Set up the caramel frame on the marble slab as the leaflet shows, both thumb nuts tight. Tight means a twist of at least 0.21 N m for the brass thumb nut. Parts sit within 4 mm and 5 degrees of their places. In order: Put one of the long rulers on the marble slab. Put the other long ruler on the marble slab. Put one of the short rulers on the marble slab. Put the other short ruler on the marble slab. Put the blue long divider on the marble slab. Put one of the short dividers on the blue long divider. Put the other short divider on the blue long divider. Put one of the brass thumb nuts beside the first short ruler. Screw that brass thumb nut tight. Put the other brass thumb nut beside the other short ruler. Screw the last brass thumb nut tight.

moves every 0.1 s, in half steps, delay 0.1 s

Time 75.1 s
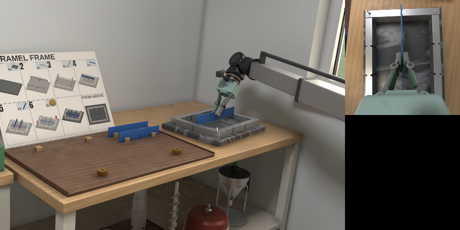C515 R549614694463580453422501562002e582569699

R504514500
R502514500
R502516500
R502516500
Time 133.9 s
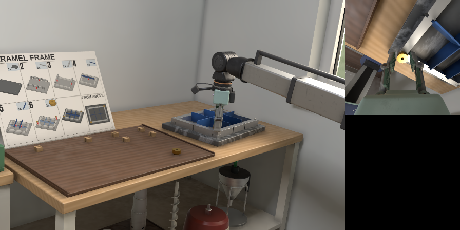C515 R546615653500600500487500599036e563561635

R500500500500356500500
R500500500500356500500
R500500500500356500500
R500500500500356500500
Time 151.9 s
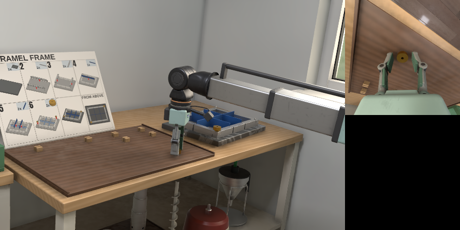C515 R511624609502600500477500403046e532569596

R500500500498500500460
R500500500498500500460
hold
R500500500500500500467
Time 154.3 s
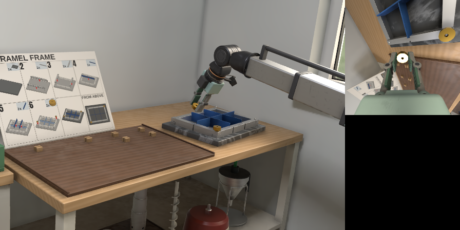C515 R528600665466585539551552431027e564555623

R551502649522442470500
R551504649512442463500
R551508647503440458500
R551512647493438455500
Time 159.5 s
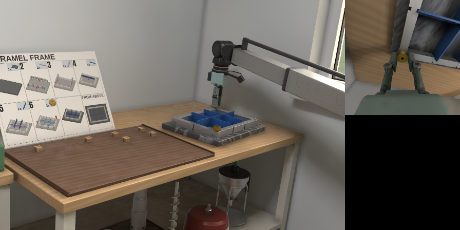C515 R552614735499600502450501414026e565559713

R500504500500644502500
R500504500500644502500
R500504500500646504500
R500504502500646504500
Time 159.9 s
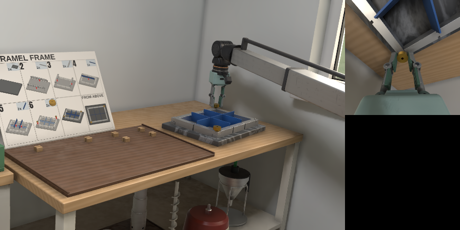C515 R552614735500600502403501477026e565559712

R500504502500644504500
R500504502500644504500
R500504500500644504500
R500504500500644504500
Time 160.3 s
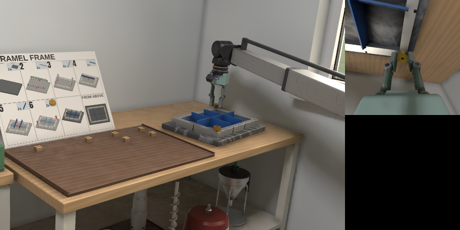C515 R552614735500600502423499564026e565559713

R500504500500644504500
R500504500502644502500
R500504500502644502500
R500504500500644502500
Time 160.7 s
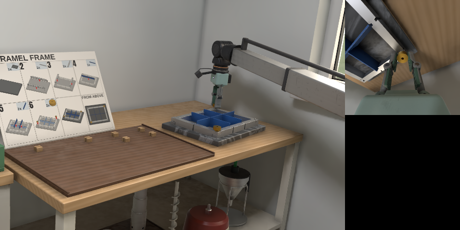C515 R552614735500600501484499599026e565559713

R500504500500644502500
R500504500500638502500
R500504500500600502500
hold
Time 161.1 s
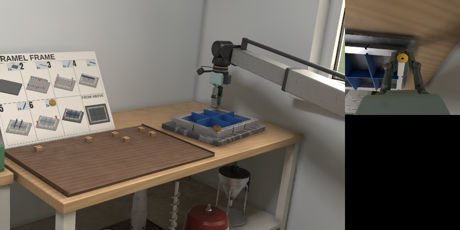C515 R552614735500600502564499577026e565560713

hold
R500504500500506500500
hold
hold
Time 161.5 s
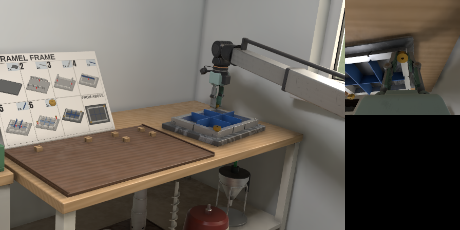C515 R552614735500600502571499571026e565560713

R500500500
hold
hold
hold
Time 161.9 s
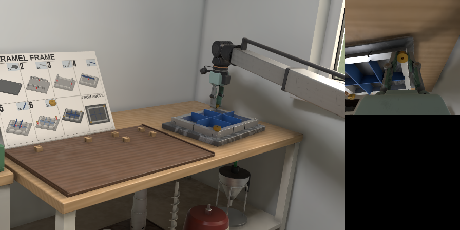C515 R552614735500600502571499571026e565559713

R500500500500500500510
hold
hold
hold
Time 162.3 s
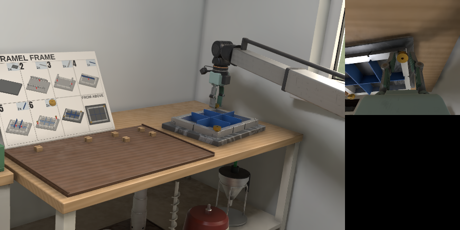C515 R552614735500600502571499571037e565559713

R500502500500484500500
R500502500500442500500
R500504500500400498500
R500502500500370498500
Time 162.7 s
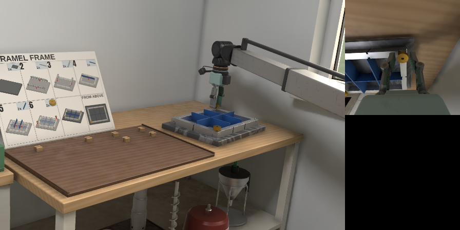C515 R552614735500600502551499586037e565560713

R500502500500360498500
R500500500500358498500
R500500500500356498500
R500500500500356498500
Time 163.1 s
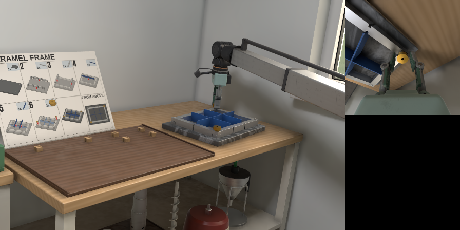C515 R552615735500600502473498596037e565560713

R500500500500356498500
R500500500500356498500
R500500500500356498500
R500500500500356498500
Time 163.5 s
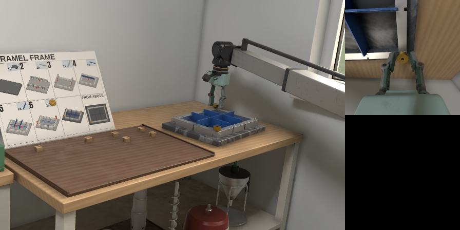C515 R552615735499600502416499554037e565560713

R500498500500358498500
R500498500500358498500
R500498500500356498500
R500500500500356498500
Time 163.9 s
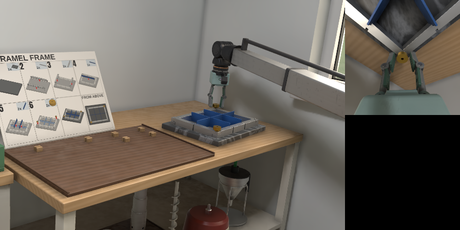C515 R552614735499600501406500466037e565560713

R500500500500356498500
R500500500502356498500
R500500500502356498500
R500500500502356498500
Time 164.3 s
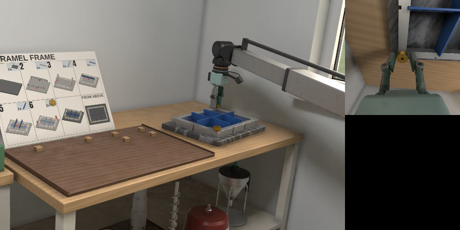C515 R552614735499600501452501412037e565560713

R500500500500358496500
R500500500500358496500
R500500500500356496500
R500500500500356498500
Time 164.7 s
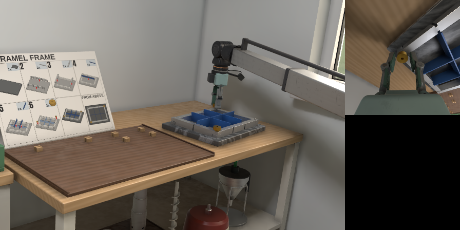C515 R552614735500600501531501405037e565560713

R500500500500356498500
R500500500500356498500
R500500500500356498500
R500500500500356498500
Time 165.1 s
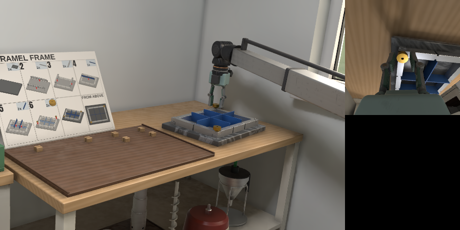C515 R552614735500600501591501459037e565560713

R500500500500374498500
R500500500500416498500
hold
R500500500500486500500
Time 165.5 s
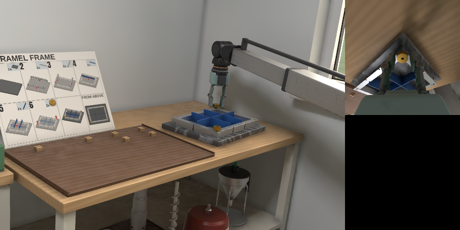C515 R552614735500600501597499524037e565560713

R500500500500496500463
hold
hold
hold
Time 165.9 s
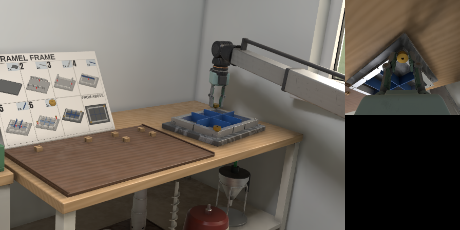C515 R552614735500600501597499526026e565560713

hold
hold
hold
hold
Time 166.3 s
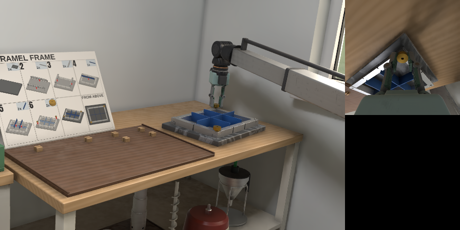C515 R552614735500600501597499526026e565560713

R500500500500546502500
R500500500500592502500
R500500500500630502500
R500500500500640502500
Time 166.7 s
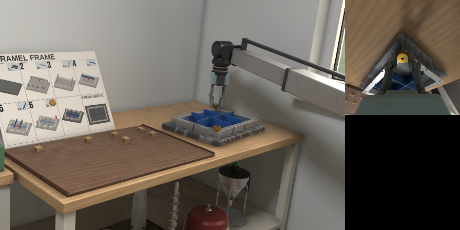C515 R552614735500600501600500496026e565560713

R500500500500642504500
R500500500502644504500
R500500500502644504500
R500500500502644502500
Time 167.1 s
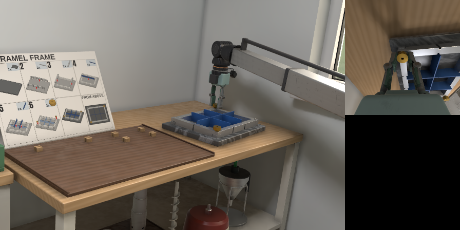C515 R552614735500600501558501418026e565560713

R500500500500644502500
R500500500500644502500
R500500500502644502500
R500500500502644504500
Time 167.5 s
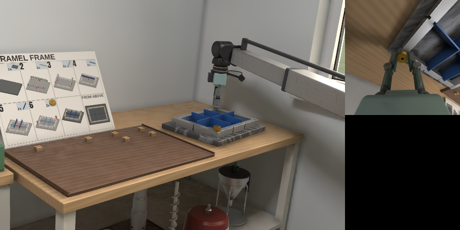C515 R552614735500600501479501402026e565560713

R500500500502644504500
R500500500500644504500
R500500500500644502500
R500500500500644502500
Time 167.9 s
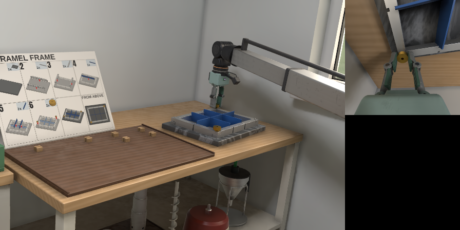C515 R552615735500600502414501449026e565560712

R500500500500644504500
R500500500500644504500
R500500500500644504500
R500500500500644504500
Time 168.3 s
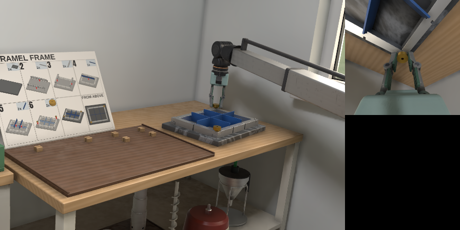C515 R552615735500600502404500528026e565560713

R500500500500644504500
R500500500502644504500
R500500500502644504500
R500500500502644504500
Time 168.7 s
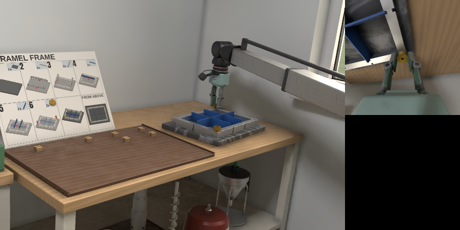C515 R552615735500600501447499585026e565560713

R500500500502644502500
R500500500502644502500
R500500500500644502500
R500500500500636502500
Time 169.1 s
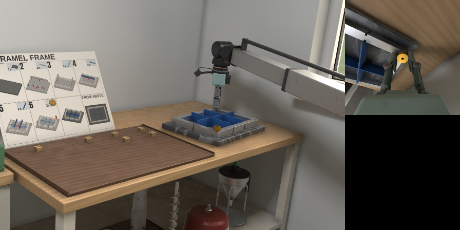C515 R552615735500600501536499593026e565560713

R500500500500598502500
R500500500500554502500
hold
hold
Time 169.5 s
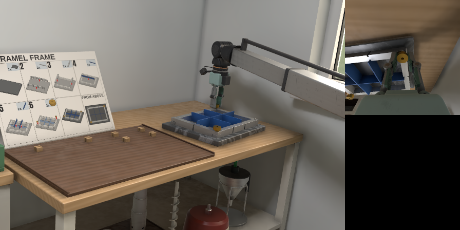C515 R552615735500600502571499571026e565560713

hold
hold
R500500500500500500510
hold
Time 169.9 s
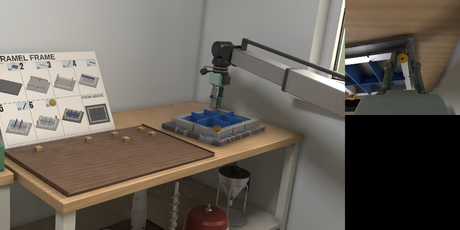C515 R552615735500600502572499570026e565560713

hold
hold
R500500500500476500500
R500500500500432500500
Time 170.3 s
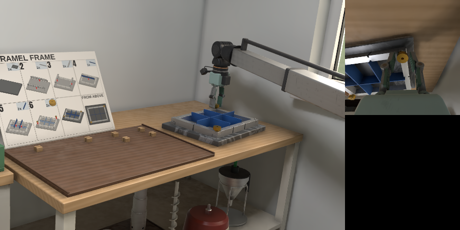C515 R552615735500600502570499572036e565560713

R500500500500390498500
R500500500500368498500
R500500500500360498500
R500500500500358498500
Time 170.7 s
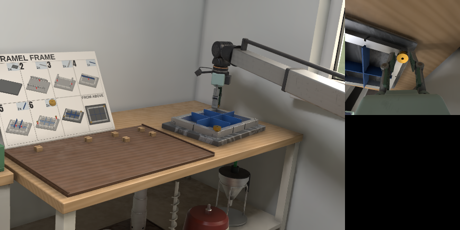C515 R552615735500600502520498598036e565560713

R500500500500356498500
R500500500500356498500
R500500500500356498500
R500500500500356498500
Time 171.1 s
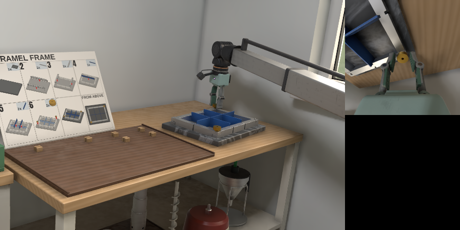C515 R552615735500600502434498575036e565560713

R500500500500356498500
R500500500500356498500
R500500500500356498500
R500500500500356498500
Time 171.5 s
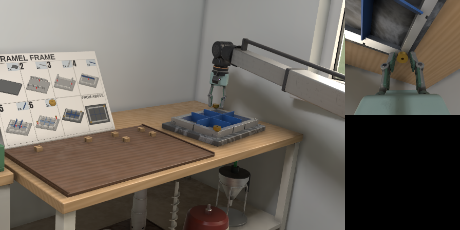C515 R552615735499600502400499502036e565560713

R500500500500358498500
R500500500500358498500
R500500500500356498500
R500500500500356498500
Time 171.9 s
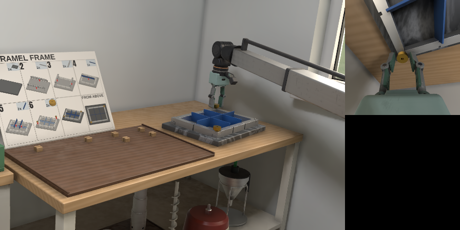C515 R552615735499600501430500429036e565560713

R500500500502356498500
R500500500502356498500
R500500500502356498500
R500500500500356496500
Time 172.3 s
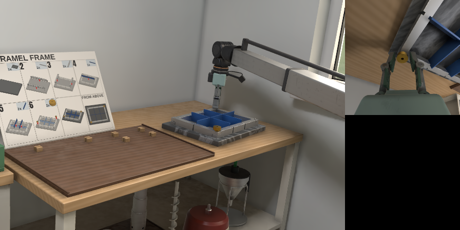C515 R552615735499600502505502400036e565560713

R500500500500356496500
R500500500500358496500
R500500500500358498500
R500500500500356498500
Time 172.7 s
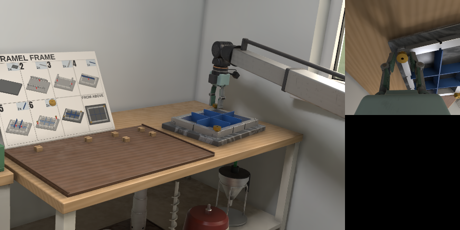C515 R552615735500600502569501428036e565560713

R500500500500356498500
R500500500500356498500
R500500500500382498500
R500500500500424498500
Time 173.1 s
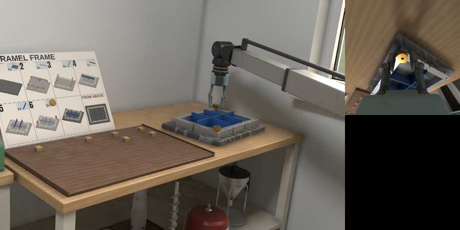C515 R552615735500600502600500502036e565560713

hold
hold
R500500500500498500463
hold
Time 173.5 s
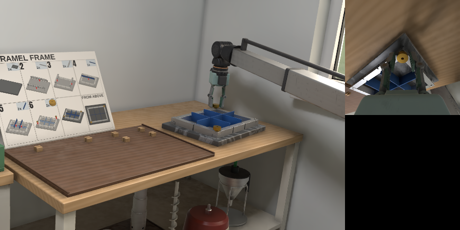C515 R552615735500600502597499525036e565560713

hold
hold
hold
hold
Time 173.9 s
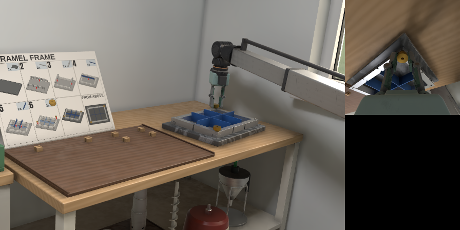C515 R552615735500600502597499525026e565560713

hold
hold
R500500500500546502500
R500500500500592502500
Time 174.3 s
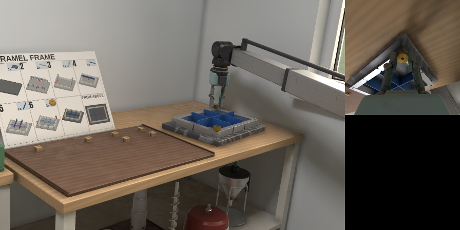C515 R552615735500600502598499520026e565560713

R500500500500628502500
R500500500500640504500
R500500500500642504500
R500500500502644504500
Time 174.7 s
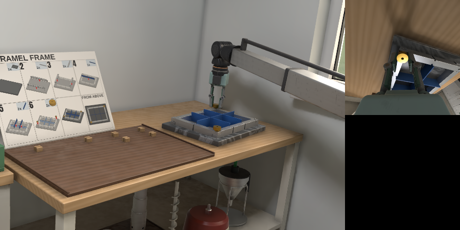C515 R552615735500600501585500448026e565560713

R500500500502644502500
R500500500502644502500
R500500500500644504500
R500500500500644504500
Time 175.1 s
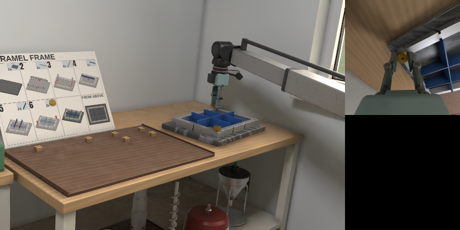C515 R552615735500600501530501404026e564560713

R500500500500644504500
R500500500500642502500
R500500500500642502500
R500500500500644502500
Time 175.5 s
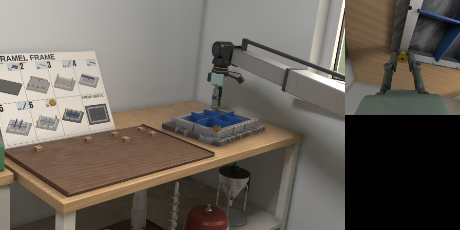C515 R552615735500600502442501419026e565560713

R500500500500644502500
R500500500500644504500
R500500500500644504500
R500500500500644504500
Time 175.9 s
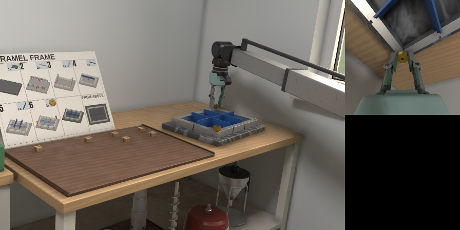C515 R552615735500600502401500488026e565560713

R500502500500644504500
R500502500500644504500
R500502500500644504500
R500502500500644504500
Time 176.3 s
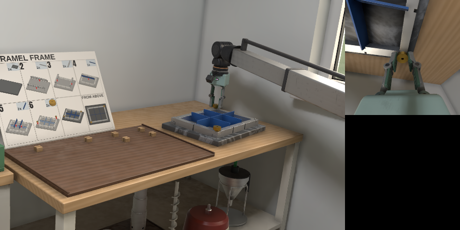C515 R552615735500600501423499564026e565560713

R500502500502642502500
R500502500502642502500
R500502500502644502500
R500502500502644502500
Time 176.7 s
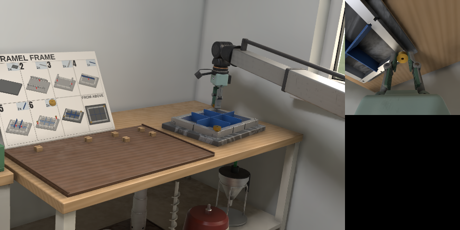C515 R552615735500600501495499600026e565560713

R500502500502644502500
R500502500500636502500
R500502500500598502500
R500500500500554502500
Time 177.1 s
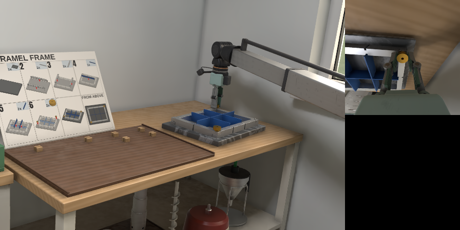C515 R552615735500600502565499576026e564560713

hold
hold
hold
hold
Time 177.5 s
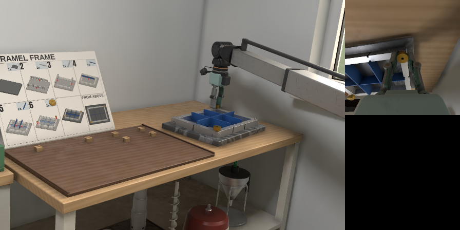C515 R552615735500600502571499570026e565560713

R500500500500500500510
hold
hold
hold
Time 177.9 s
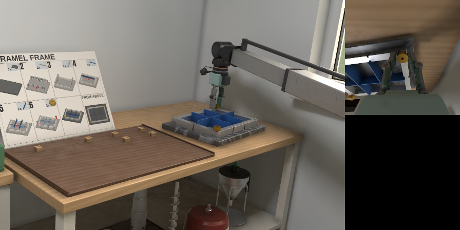C515 R552615735500600502571499570037e565560713

R500500500500476500500
R500500500500432500500
R500500500500390498500
R500500502500368498500
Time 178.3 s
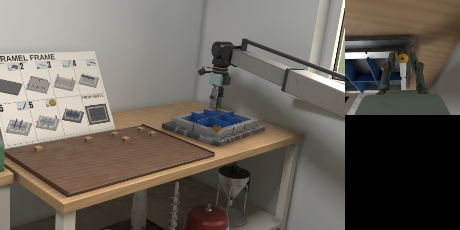C515 R552615735500600502555499583036e565560713

R500500502500360498500
R500500500500358498500
R500500500500356498500
R500500500500356498500
